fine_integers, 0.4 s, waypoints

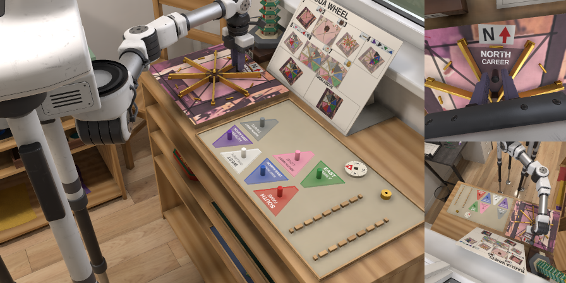R 706 485 52, -1 0 -100, 32 -95 0, 24. Base. Camera 243 -871 939, 19 74 -65, 96 -29 -4
70553,48478,5220,-31002,-5060,216,2354,0,0,0

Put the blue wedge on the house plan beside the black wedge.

69501,43096,8167,-30968,-5192,208,2854,-11,4,-1
